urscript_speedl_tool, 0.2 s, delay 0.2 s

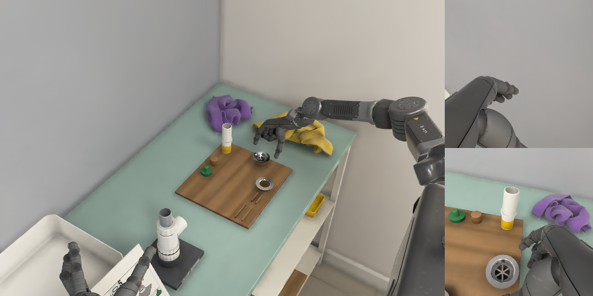R 165 1075 1216, -30 90 -30, -70 0 71, 52, tips 15 0 125, 15 92 126, 7 43 74, -10 40 66, -21 39 59. L -159 621 454, 2 -17 99, 100 1 -2, 96, tips 15 12 123, 21 -106 124, 4 -106 125, -13 -107 122, -28 -104 102. Base. Camera 1142, 1 66 75, 100 -2 0

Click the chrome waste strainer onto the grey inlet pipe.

speedl(in_tool([0.000, 0.001, 0.081, 0.00, 0.00, 0.00]), a=5) # right
rq_move(178) # right
set_thumb([0.005, 0.082, 0.000]) # right
set_index([0.005, -0.080, -0.002]) # right
set_middle([0.000, 0.002, -0.018]) # right
set_ring([0.000, 0.005, -0.011]) # right
set_little([0.000, -0.004, -0.006]) # right
speedl(in_tool([0.000, 0.000, 0.000, 0.00, 0.00, 0.00]), a=5) # left
rq_move(0) # left
set_thumb([0.000, 0.000, 0.000]) # left
set_index([0.000, 0.000, 0.000]) # left
set_middle([0.000, 0.000, 0.000]) # left
set_ring([0.000, 0.000, 0.000]) # left
set_little([0.000, 0.000, 0.000]) # left
set_base([0.000, 0.000, 0.00])
